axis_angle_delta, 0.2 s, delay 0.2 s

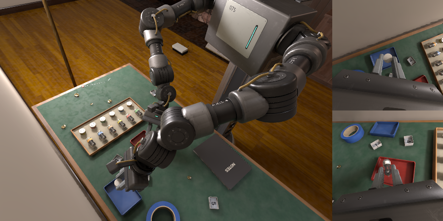R 620 145 841, 59 49 -64, 64 -77 0, 21. L 795 278 931, 47 -17 -87, -34 -94 0, 24. Camera 828 490 1521, -40 -51 -76, -85 51 10

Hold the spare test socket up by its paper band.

right position: -0.2 0.1 -1.9; rotation: 0.46 -0.53 0.72 0.7; gripper: 1.3
left position: 0.0 0.0 0.0; gripper: 1.5
